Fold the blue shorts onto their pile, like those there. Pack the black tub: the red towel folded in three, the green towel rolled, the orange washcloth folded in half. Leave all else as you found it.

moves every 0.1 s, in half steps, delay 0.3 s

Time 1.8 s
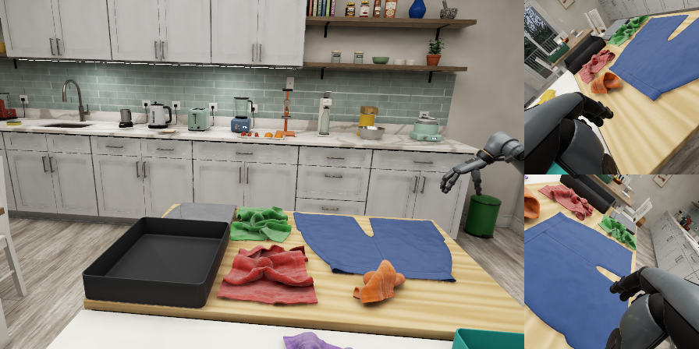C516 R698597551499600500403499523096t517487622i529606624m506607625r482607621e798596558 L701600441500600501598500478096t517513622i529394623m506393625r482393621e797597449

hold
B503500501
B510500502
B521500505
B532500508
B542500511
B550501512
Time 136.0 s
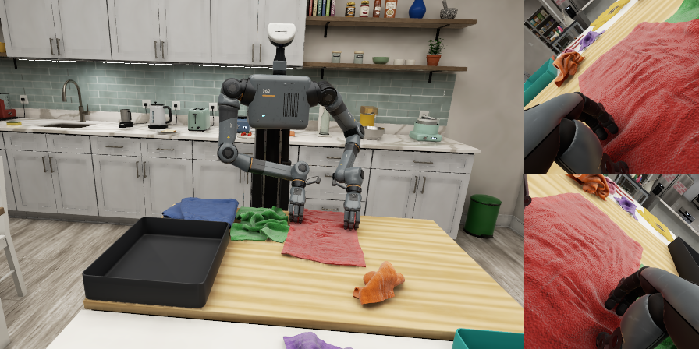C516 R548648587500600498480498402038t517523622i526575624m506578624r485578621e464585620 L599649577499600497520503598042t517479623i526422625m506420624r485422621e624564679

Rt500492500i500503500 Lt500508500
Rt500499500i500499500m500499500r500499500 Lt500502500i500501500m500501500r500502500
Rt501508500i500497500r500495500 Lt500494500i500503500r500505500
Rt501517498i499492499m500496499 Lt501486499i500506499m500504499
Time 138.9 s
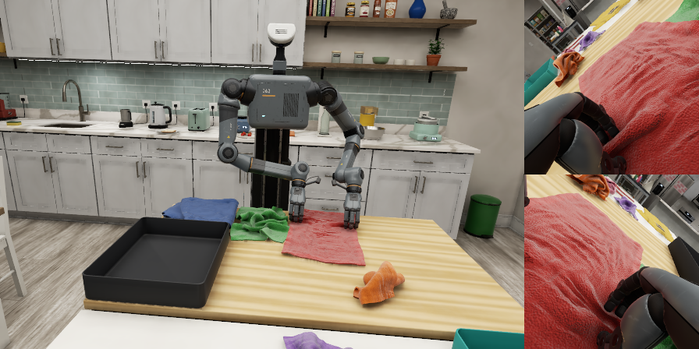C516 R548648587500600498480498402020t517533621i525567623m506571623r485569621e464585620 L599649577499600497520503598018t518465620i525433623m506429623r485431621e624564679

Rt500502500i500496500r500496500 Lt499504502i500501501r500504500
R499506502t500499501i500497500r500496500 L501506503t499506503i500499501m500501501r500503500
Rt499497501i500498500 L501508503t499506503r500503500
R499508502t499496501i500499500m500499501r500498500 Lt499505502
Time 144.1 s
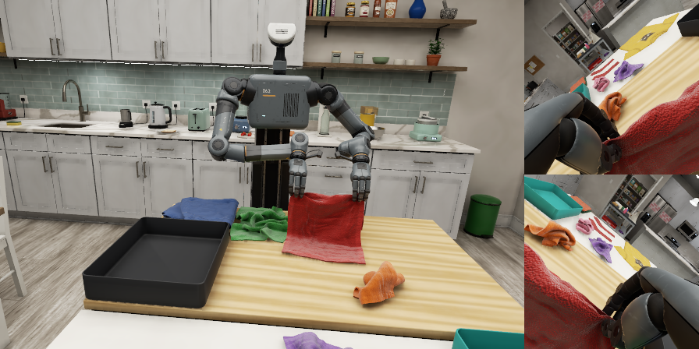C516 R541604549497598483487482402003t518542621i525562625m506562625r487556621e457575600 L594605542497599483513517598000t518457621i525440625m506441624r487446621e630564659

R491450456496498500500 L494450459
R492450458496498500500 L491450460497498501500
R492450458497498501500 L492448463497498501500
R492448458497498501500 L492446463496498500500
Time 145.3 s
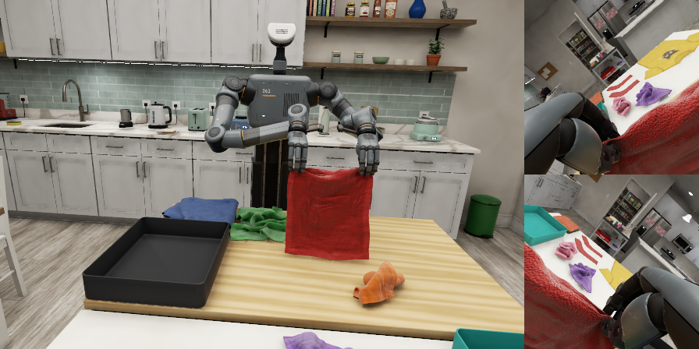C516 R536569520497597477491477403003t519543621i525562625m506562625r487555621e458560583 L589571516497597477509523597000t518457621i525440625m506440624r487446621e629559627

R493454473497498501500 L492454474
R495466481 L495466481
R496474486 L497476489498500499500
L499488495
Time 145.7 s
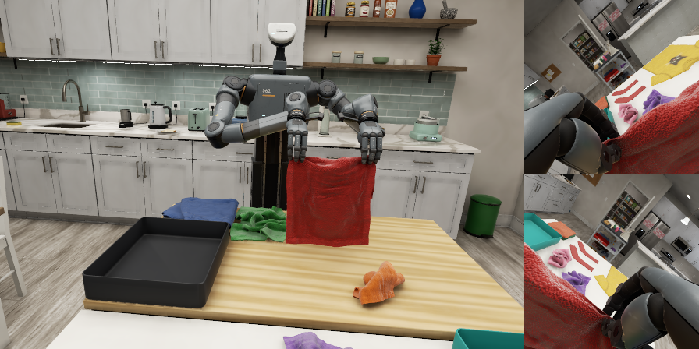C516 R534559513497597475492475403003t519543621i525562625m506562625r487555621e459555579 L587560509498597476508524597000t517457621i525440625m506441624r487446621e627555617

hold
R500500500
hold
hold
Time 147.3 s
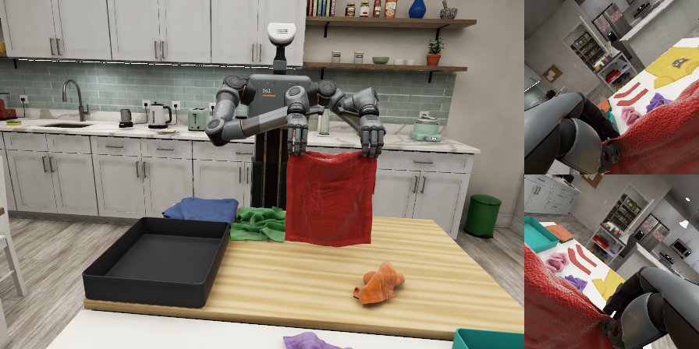C516 R534555511497597475493474404003t519543621i525562625m506562625r487555621e459553578 L586556507498597475508525597000t517457621i525440625m506441624r487446621e627554615

hold
hold
hold
hold
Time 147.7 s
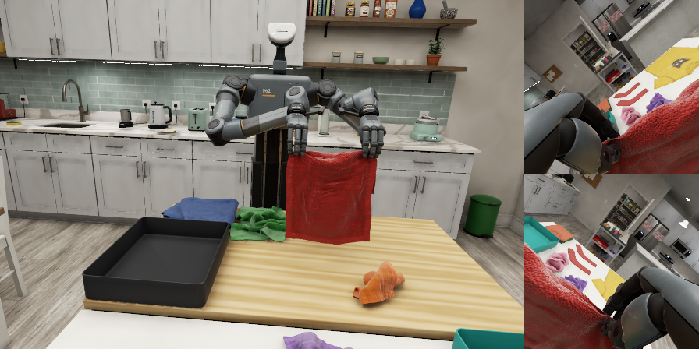C516 R534555511497597475493474404003t519543621i525562625m506562625r487555621e459553578 L586556507498597475508525597000t517457621i525440625m506441624r487446621e627554615

hold
hold
hold
hold
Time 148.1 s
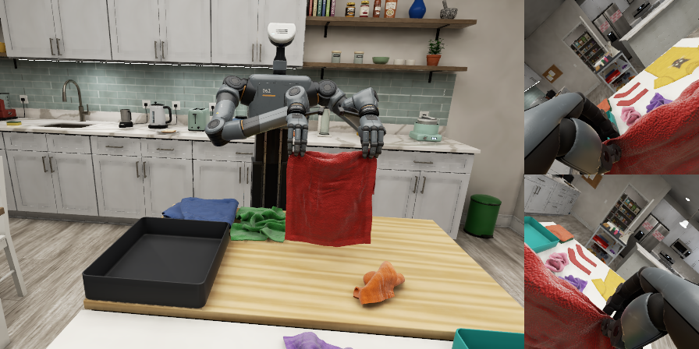C516 R534555511497597475493474404003t519543621i525562625m506562625r487555621e459553578 L586556507498597475508525597000t517457621i525440625m506441624r487446621e627554615

hold
hold
hold
hold
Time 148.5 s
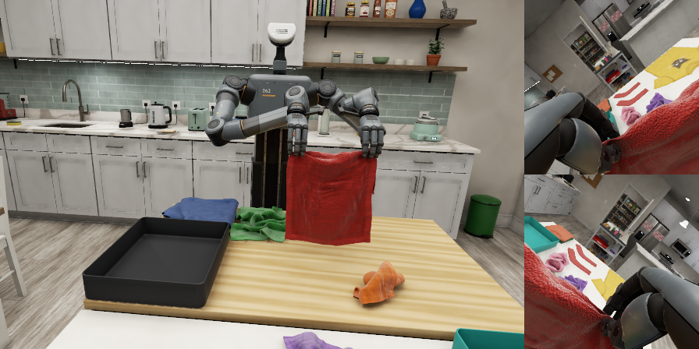C516 R534555511497597475493474404003t519543621i525562625m506562625r487555621e459553578 L586556507498597475508525597000t517457621i525440625m506441624r487446621e627554615

hold
hold
hold
hold
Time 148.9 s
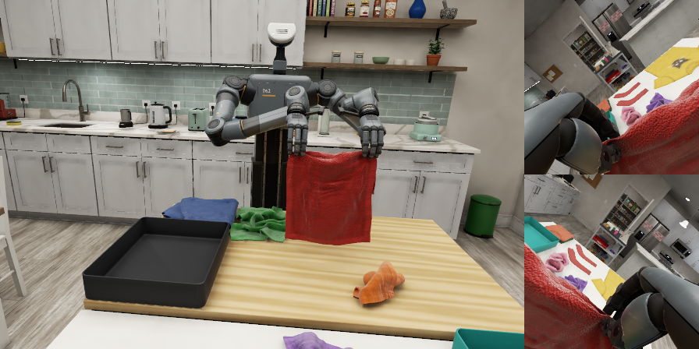C516 R534555511497597475493474404003t519543621i525562625m506562625r487555621e459553578 L586556507498597475508525597000t517457621i525440625m506441624r487446621e627554615

hold
R490494501502498501500 L494494503502498501500
R479488500 L483488506502496501500
R469482498503496499500 L473480507503494499500
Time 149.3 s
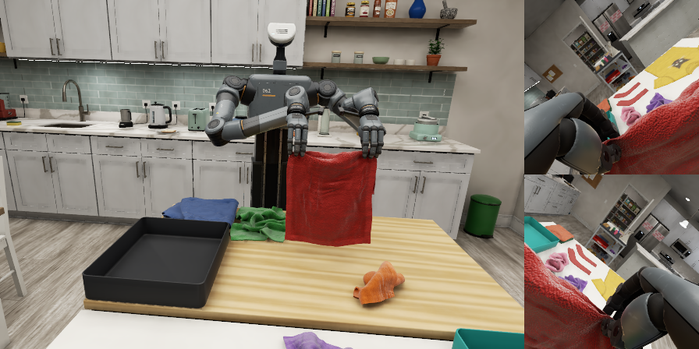C516 R534555511497597475493474404003t519543621i525562625m506562625r487555621e459553578 L586556507498597475508525597000t517457621i525440625m506441624r487446621e627554615

R463478499504494498500 L469478510503494499500e495490481
R460476497504494498500m500489496 L468474511503494499500
R462476498503494499500t502524488e468492502 L468476511503494499500
R466478499503494499500e471490502 L472476509502494501500
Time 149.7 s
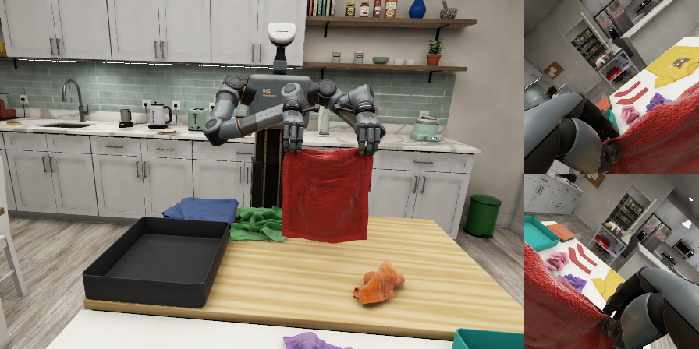C516 R528552511498597477495477403003t519543621i525562625m506562625r487555621e455553578 L582553508499597477504523597000t517457621i525440625m506441624r487446621e625553612

R470482499503494499500 L477482507502494501500
R478486499t502525488 L483486506503496499500
R484490500502498501500 L488490505
R491496499i498479492m500489495 L494494503
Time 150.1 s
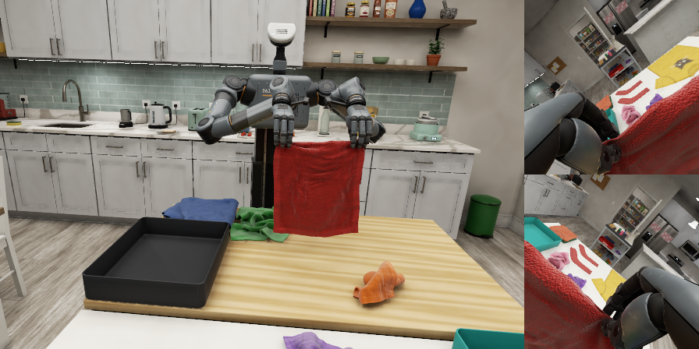C516 R521548511500598479500479402003t519543621i525562625m506561625r487555621e449552579 L575548510500598478500522598000t517457621i525440625m506441625r487446621e623551608

Rt502525487r500499500
hold
Ri498478491
hold
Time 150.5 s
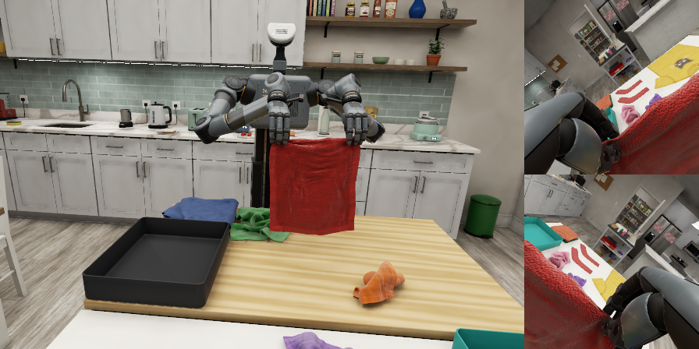C516 R519546511500598479501479402003t519543621i525563625m506562625r487555621e448552579 L573547511500598479499521598000t517457621i525440625m506441625r487446621e622551606

R499498502
B500500496
B500500488
B500500476
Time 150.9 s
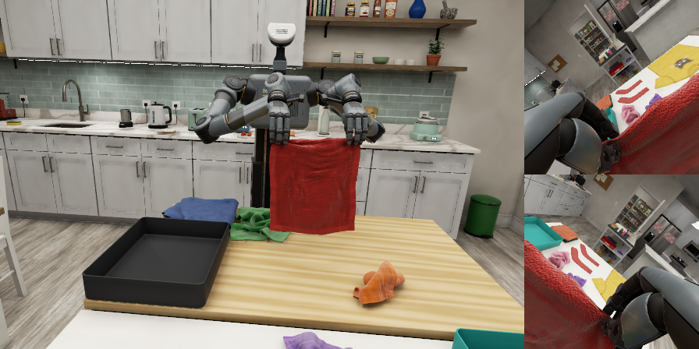C516 R519546511500598479501479402003t519543621i525562625m506562625r487554621e448552579 L574547511500598479499521598000t517457621i525440625m506441625r487446621e622551606

R496500500 B500500465
L494498499 B500500456
R493500500 B500500448
B501500441
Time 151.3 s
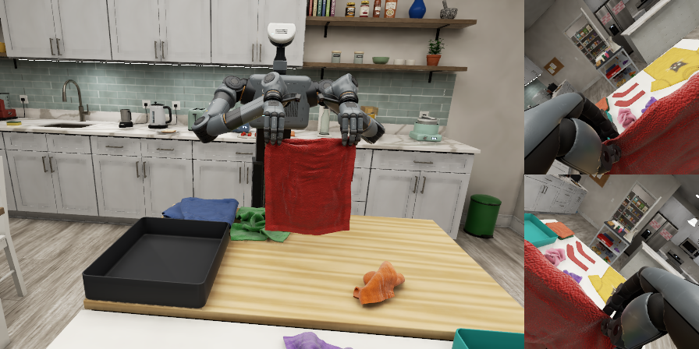C516 R513546511499598479496479402003t519543621i525562625m506562625r487554621e445552581 L567547509499598479504521598000t517457621i525440625m506441625r487446621e620551603

Li498519492 B501500434
R497500501m500488495 B500500429
L497500501 B500500423
L496498502 B501500420
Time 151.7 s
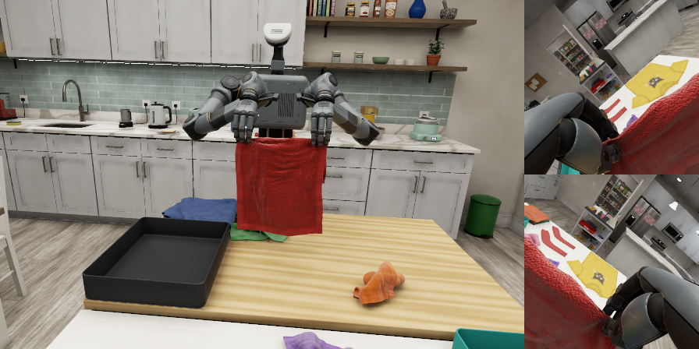C516 R484546515495598480478479405003t518543621i525562625m506562625r487554621e430552598 L537547503495598480521521595000t518457621i525440625m506441624r487446621e606550584

B501500418
Lt503475487 B501500417
Rr500499500 B501500418
Rt504526487 B501500420
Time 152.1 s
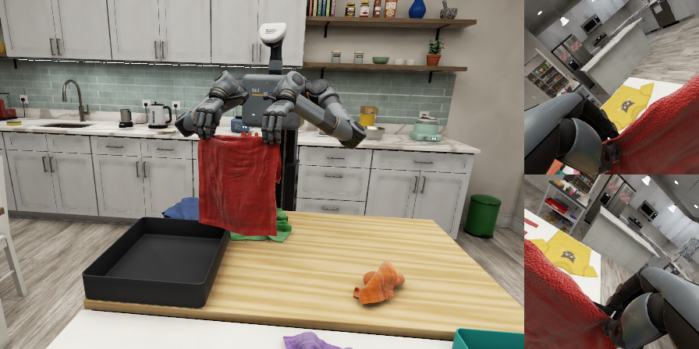C516 R454546526491598481460479411003t517543621i525562625m506562626r487554621e420552614 L504547503491598481540521589000t518457621i525440625m506441624r487446621e591550571

B501500423
B501500428
Rm500487494 B501500434
B500500441
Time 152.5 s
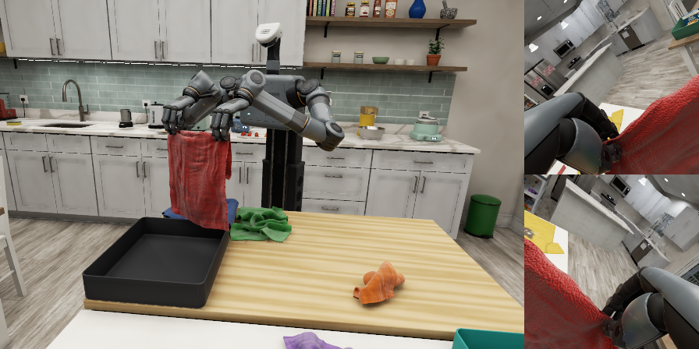C516 R419547548487598484437479425003t516543621i525561625m506562626r487553621e409552646 L461547513487598484563521575000t518457621i525440625m506442624r487446621e560550554

B500500449
R503498499i498479492 L505498499 B501501458
B501501468
B501501477
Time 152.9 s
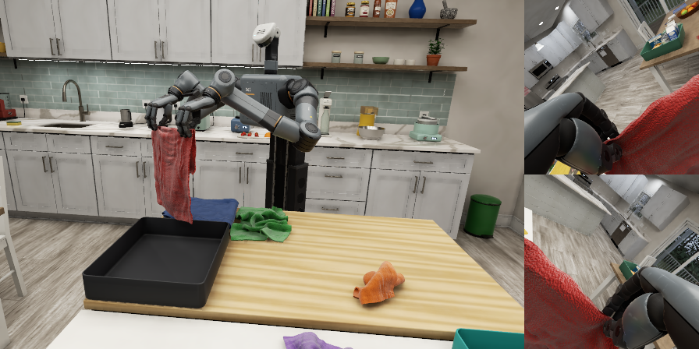C516 R400547568484598487425479437003t515543621i525561625m506563626r487553621e408552666 L435547526484598487575521563000t519457621i525440625m506442624r487446621e539550549

R504500498m500486494r500499500 B500501487
Rt506527486 L505500496 B502501499
B507501513
B514501528
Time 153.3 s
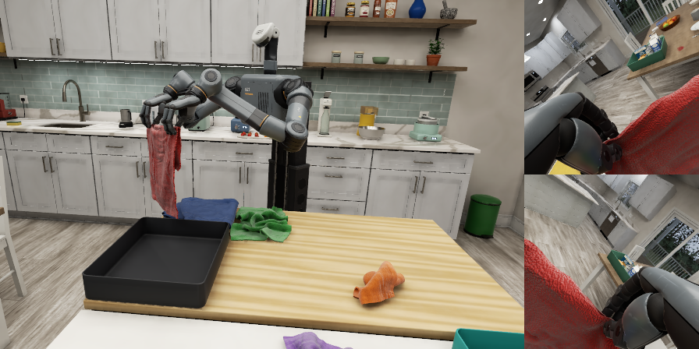C516 R393547577483598488420479443003t515542622i525560625m506562626r487553621e408552674 L425547533483598488580521557000t519457621i525440625m506442624r487446621e530550547

R500502493 L502504492 B522501540
L502506489502498501500 B529502548
R498504492i498479491 B534502556
R499502495 L501502494 B537502562
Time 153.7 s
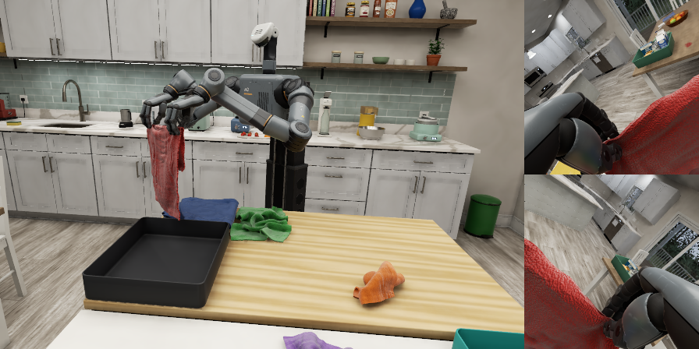C516 R398546564484598486425479437003t515542622i525560625m506562626r487553621e404552661 L433547522484598486575521563000t519457621i525440625m506442624r487446621e537551545

B538502566
B539502569
R504498500 B537502568
B534502562
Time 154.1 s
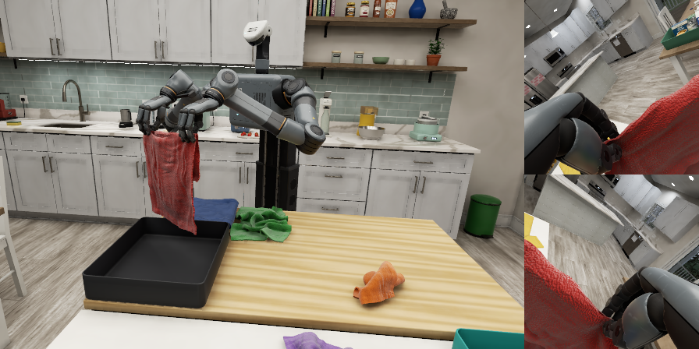C516 R409547529487598484439479423003t516542622i525560625m506562626r487553621e397552627 L452547495487598484560521577000t518457621i525440625m506441624r487446621e549551539

B529502553
B524501541
R498496508 L499494506 B516501528
B508500514
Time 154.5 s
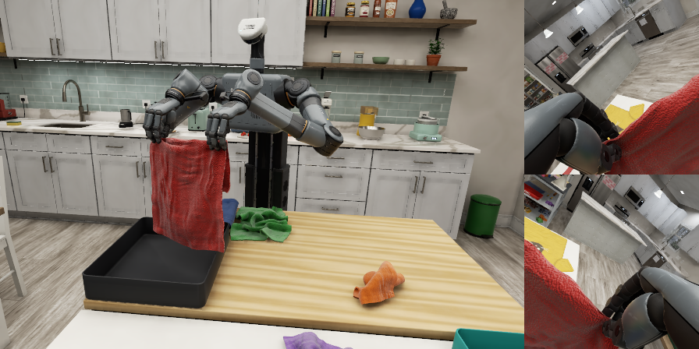C516 R428547498490598482455480413003t516542622i525560625m506562626r487553621e396552592 L477548474490598482544521588000t518457621i525440625m506441624r487446621e563551537

R494496510t505528486 L495496509
hold
hold
R500500500
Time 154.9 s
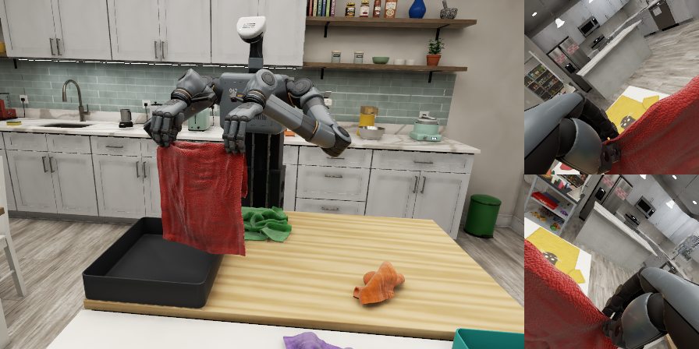C516 R433547491491598482460480411003t516542622i525560625m506562626r487553621e397552583 L483547469491598481539521590000t517457621i525440625m506441624r487446621e566551535

hold
hold
hold
L499498502
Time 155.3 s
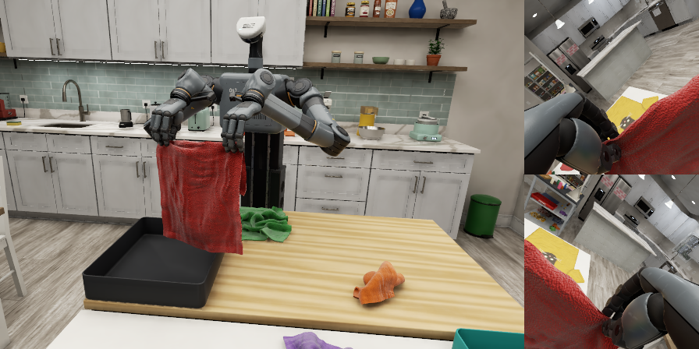C516 R433546492491598481460479411003t516542622i525560626m506562626r487553621e397552583 L483547469491598481539521590000t517457621i525440625m506441624r487446621e566551536

hold
hold
hold
hold
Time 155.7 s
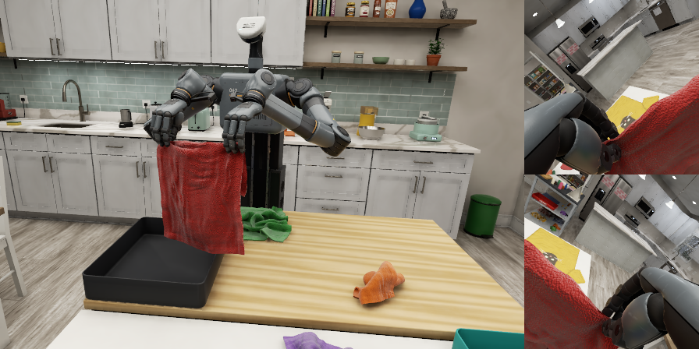C516 R433546492491598481460479411003t516542622i525560626m506562626r487553621e397552583 L483547469491598481539521590000t517457621i525440625m506441624r487446621e567551536

hold
hold
hold
hold
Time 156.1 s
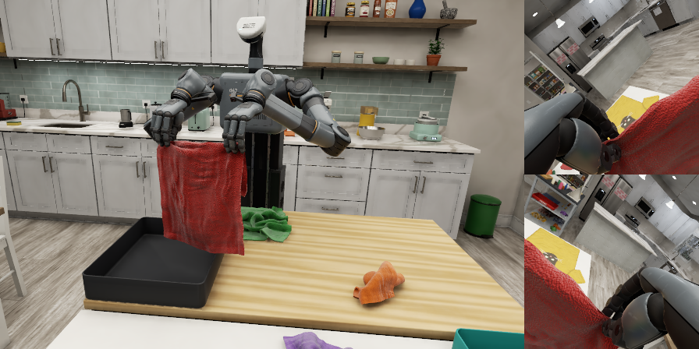C516 R433546491491598481460479411003t516542622i525560626m506562626r487553621e397552583 L483547469491598481539521590000t517457621i525440625m506441624r487446621e567551536

hold
hold
hold
hold
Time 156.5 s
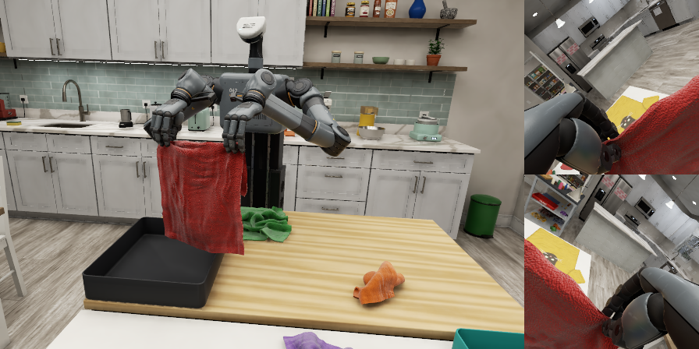C516 R433546491491598481460479411003t516542622i525560626m506562626r487553621e397552583 L483547469491598481539521590000t517457621i525440625m506441624r487446621e567551536

hold
hold
hold
hold
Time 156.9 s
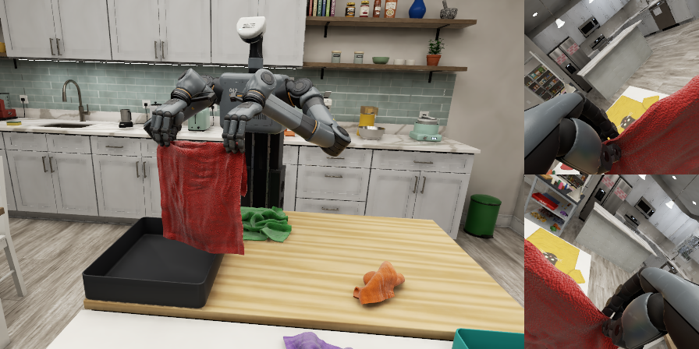C516 R433546492491598481460479411003t516542622i525560626m506562626r487553621e397552583 L483547469491598481539521590000t517457621i525440625m506441624r487446621e567551536

hold
hold
hold
hold
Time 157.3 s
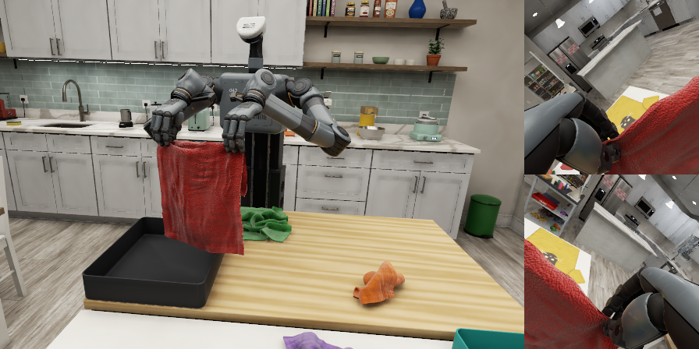C516 R433546492491598481460479411003t516542622i525560626m506562626r487553621e397552583 L483547469491598481539521590000t517457621i525440625m506441624r487446621e566551536

hold
hold
hold
hold
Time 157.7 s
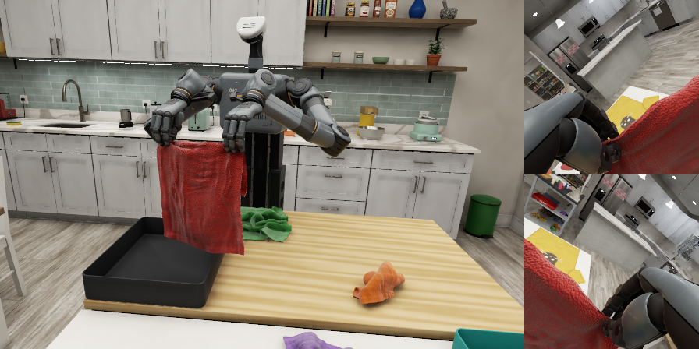C516 R433546492491598481460479411003t516542622i525560626m506562626r487553621e397552583 L483547469491598481539521590000t517457621i525440625m506441624r487446621e566551536

hold
R476496498500492500500 L480498511500494500500
R451494492500486500500 L456498520500486500500
R429494491500480500500 L434500529500480500500
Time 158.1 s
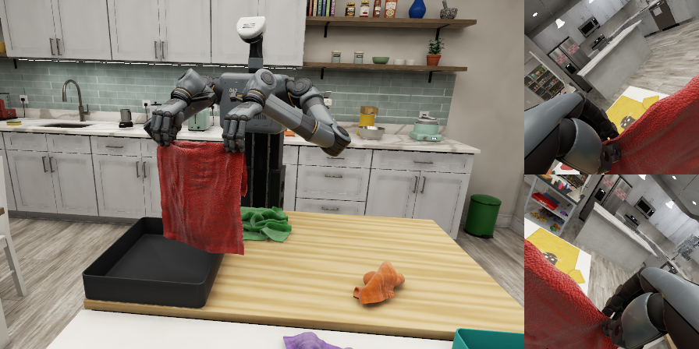C516 R433546492491598481460479411003t516542622i525560626m506562626r487553621e397552583 L483547469491598481539521590000t517457621i525440625m506441624r487446621e567551536

R419494492498476499500 L424500534498478499500
R423494497498476499500 L426500535497478501500
R434494498498480499500 L436500534497480501500
R444496500497482501500 L448500530497482501500
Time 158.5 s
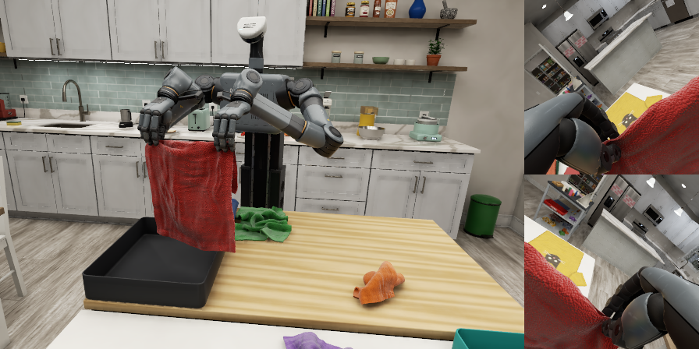C516 R420545490494598480473479406003t517542622i525561626m506562626r487553621e390551589 L471547475494598480527521594000t517457621i525440625m506441624r487446621e555551532

R453500500497484501500 L456500528497484501500
R461502503497486501500 L463502524498488499500
R466504503498490499500m500487494 L468504523498490499500e469494498
R475506504498492499500 L477504519497494501500
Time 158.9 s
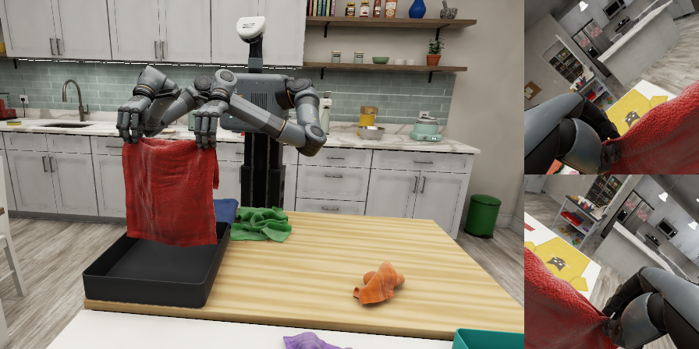C516 R408545489496598478486478403002t517542622i525561626m506561626r487553621e385550596 L459547481496597478514523596000t517457621i525440625m506441625r487446621e542550531

R482508503496494500500 L486506515497496501500
R492514502 L493512512
R500522504497498501500 L499518509497498501500
R501526505497500501500 L501524505
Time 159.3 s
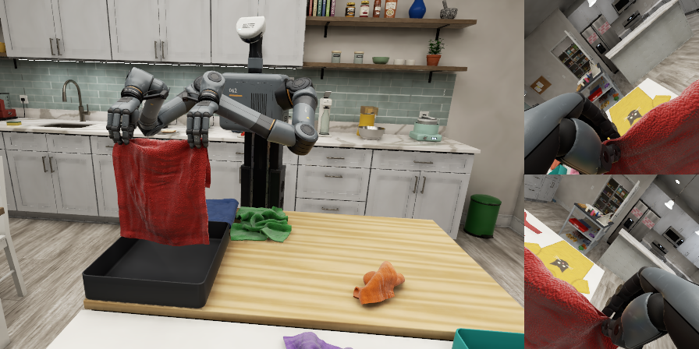C516 R401546490498597476492476403002t517542622i525561626m506561626r487553621e383551601 L454548485498597476508524597000t516457621i525440625m506441625r487446621e537550531

R502522504 L501524503
R501514503 L501514503
hold
hold
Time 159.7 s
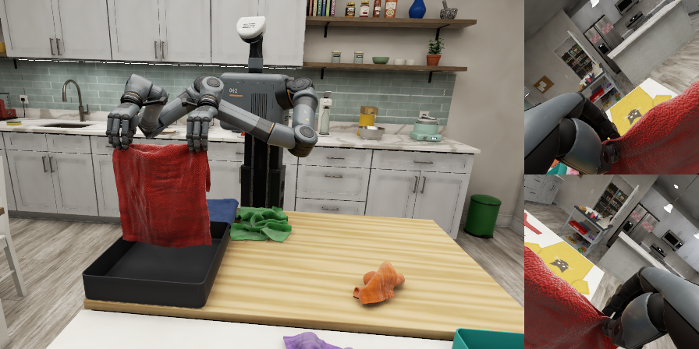C516 R401550491498597475492474404002t517542622i525561626m506561626r487553621e383553603 L454552487498597475507525596000t516457621i525440625m506441625r487446621e537551532

hold
hold
hold
hold
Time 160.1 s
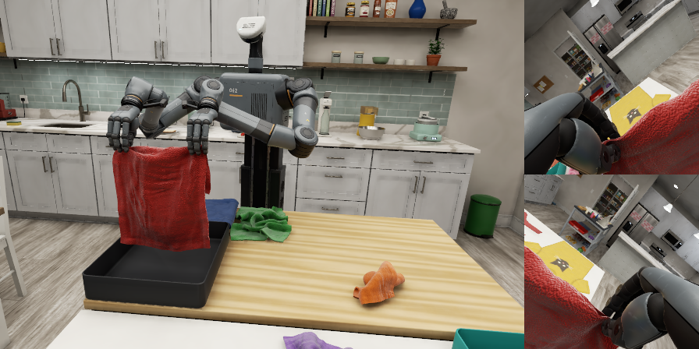C516 R401552491498597474492474404002t517542622i525561626m506561626r487553621e383554604 L454554487498597475507525596000t516457621i525440625m506441625r487446621e538552533

R502506501e496504502 L500506500e504506498
R502522501e496518502 L500522500e504520498
R500538500e499536502 L500538500e503536499
R498548499e501546503 L500548500e503546502
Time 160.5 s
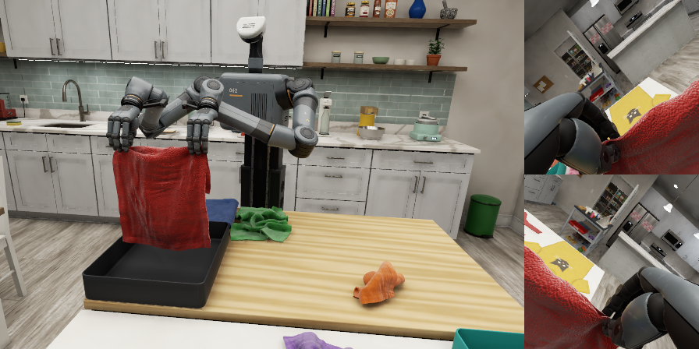C516 R401552491498597474492474404002t517542622i525561626m506561626r487553621e383554604 L454554487498597475507525596000t516457621i525440625m506441625r487446621e538553532

R498552499e501548503 L500552500e503548502
R500546500e501546503 L500548500e502546501
R502534501e498540499 L500534500e498540499
R502516501e498524496 L502516501e497526498
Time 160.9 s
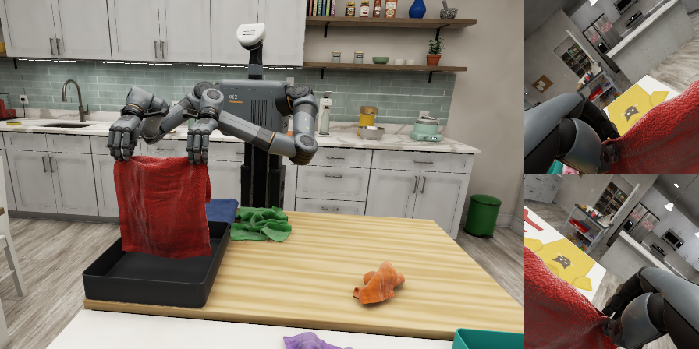C516 R401562491498597474492474404002t517542622i525561626m506561626r487553621e383563605 L454564487498597475508525596000t516457621i525440625m506441625r487446621e539561533

hold
hold
L499498502
hold
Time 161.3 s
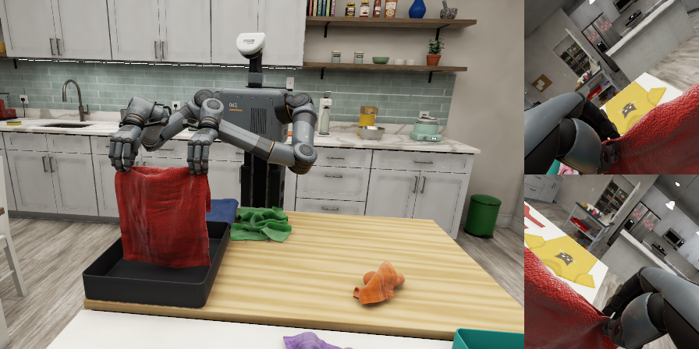C516 R401567491498597474492474404002t517542622i525561626m506561626r487553621e383568604 L454569487498597475507525596000t516457621i525440625m506441625r487446621e538567532

R500500500
hold
hold
hold
hold
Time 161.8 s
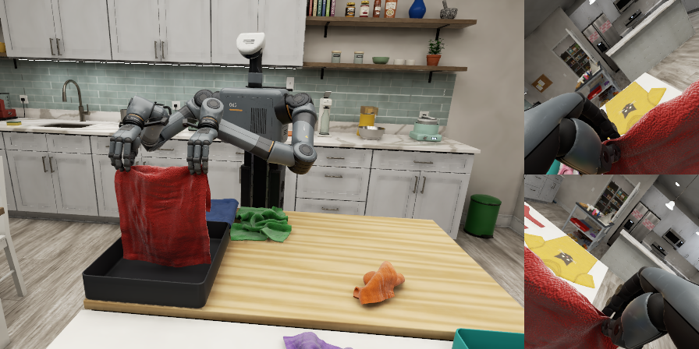C516 R401566491498597475492474404002t517542622i525561626m506561626r487553621e383568604 L454568487498597475507525596000t516457621i525440625m506441625r487446621e538567532

hold
R500502500 L500502500
R499510497 L500512496498500499500
R501522494 L500522493
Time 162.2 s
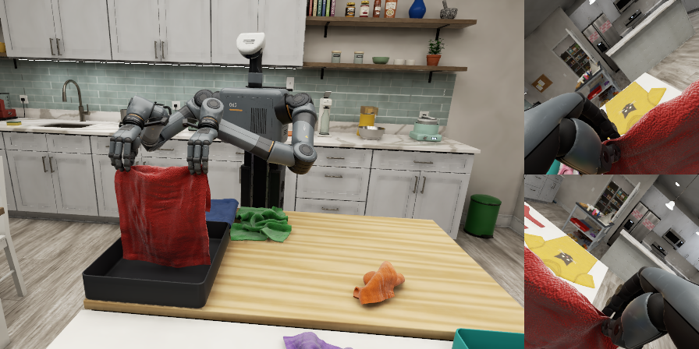C516 R401566491498597475492474404002t517542622i525561626m506561626r487553621e383568604 L454568487498597475507525596000t516457621i525440625m506441625r487446621e538567532

R500532488498498499500 L500532488
R499538486 L498538483
R498542483 L499540478499500502500
R499538478 L497536477
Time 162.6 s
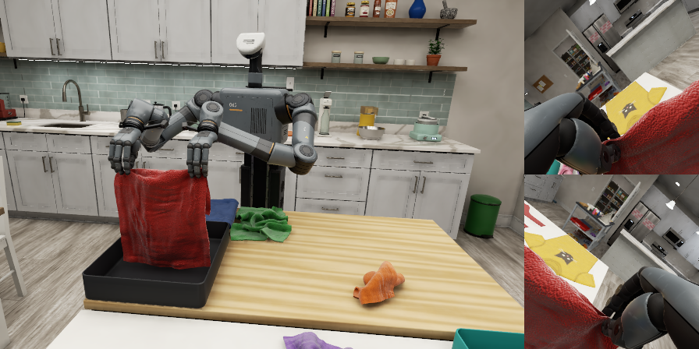C516 R401570489498597474493474404002t517542622i525561626m506561626r487553621e383569605 L453573485498597474508526596000t516457621i525440625m506440625r487446621e539568533

R499534474 L499534474497500501500
R500532472497500501500 L498532471
R498532468 L499530467
R497530466497500501500 L498528464497500501500
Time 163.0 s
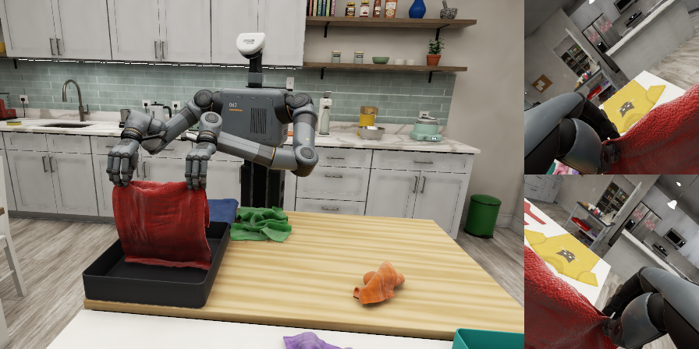C516 R401579484499597474493474404002t517543622i525561626m506561626r487553621e386572603 L453581480498596473507527596000t516457621i525440625m506440625r487446621e540570534

R498528464497500501500 L498528464
R499528462 L498528464497500501500e500494496
R498528464497500501500 L498528464
R498528464496500500500 L499528462497500501500
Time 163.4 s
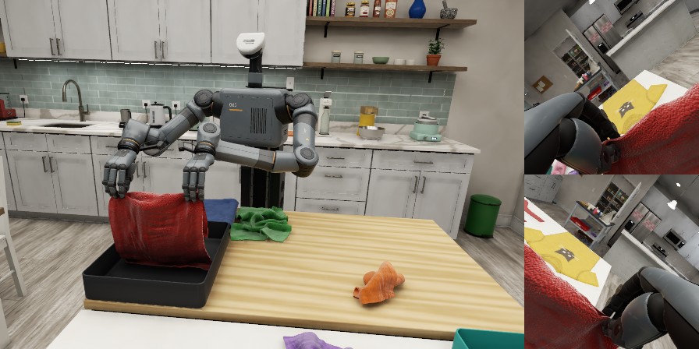C516 R400585477498596472493472404002t518543622i525561626m506561626r487553621e389573599 L452587473498596472507528596000t516457621i525440625m506440625r487446621e540570534

R497528466 L498528464
R499528467497500501500 L497526466497500501500
R498528464497500501500 L498526464
R499528462496500500500 L499526462497502501500
